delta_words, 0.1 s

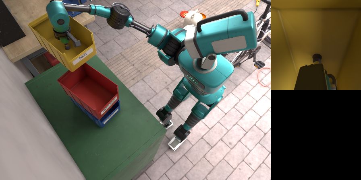R -311 669 595, -12 99 0, 48 6 87, 0. Camera 963, 0 87 49, 100 0 0

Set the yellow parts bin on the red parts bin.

R right 27 down 4 near 46 tipaway 0
